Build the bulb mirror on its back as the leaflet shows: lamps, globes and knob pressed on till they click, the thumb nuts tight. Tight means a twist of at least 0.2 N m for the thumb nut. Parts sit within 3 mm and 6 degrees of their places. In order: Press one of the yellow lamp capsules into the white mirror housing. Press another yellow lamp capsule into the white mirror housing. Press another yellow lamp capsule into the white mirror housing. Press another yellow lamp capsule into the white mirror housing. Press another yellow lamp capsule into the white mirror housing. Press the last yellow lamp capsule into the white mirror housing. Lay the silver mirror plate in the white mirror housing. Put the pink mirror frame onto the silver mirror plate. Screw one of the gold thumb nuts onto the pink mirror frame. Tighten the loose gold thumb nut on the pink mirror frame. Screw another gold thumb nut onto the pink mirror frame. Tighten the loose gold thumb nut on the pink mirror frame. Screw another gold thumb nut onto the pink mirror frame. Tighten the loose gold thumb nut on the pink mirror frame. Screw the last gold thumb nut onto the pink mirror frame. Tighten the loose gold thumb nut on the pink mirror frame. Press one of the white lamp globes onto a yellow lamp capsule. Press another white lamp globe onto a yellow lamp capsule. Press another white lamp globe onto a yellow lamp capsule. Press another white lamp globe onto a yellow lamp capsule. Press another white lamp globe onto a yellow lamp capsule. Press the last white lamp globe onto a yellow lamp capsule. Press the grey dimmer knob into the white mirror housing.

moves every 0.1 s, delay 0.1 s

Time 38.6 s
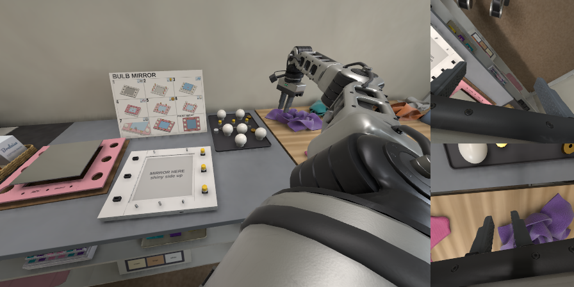C539 R580577405500600500472500596028e575529335 L419511236500600500432500427110e403488172 E452539

B500500564
R498500500 B500500569
L500500499 B500500569
R500500500 B500500564
B500500555
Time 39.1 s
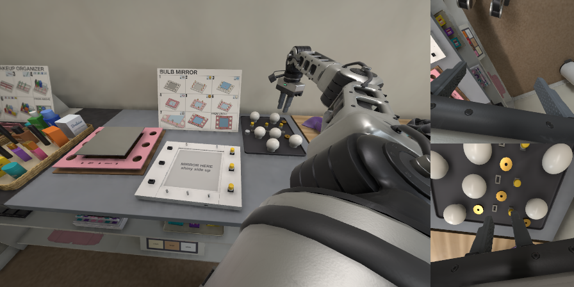C539 R579576405500600500472500596028e575529336 L419511236500600500432500427110e404488171 E452539

R501500500 B500500543
L501500501 B500500527
R502500500
R503500499
L500500501
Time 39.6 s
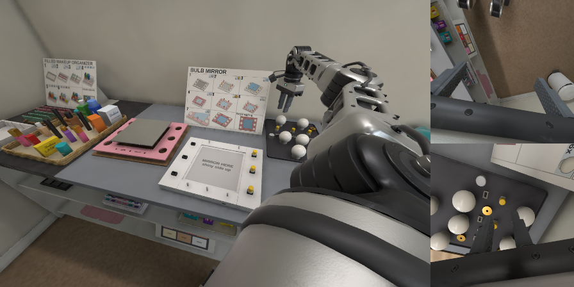C539 R580576405500600500472500596028e577529334 L419511236500600500432500427110e402488173 E452539

R500500500
hold
hold
hold
R500509500
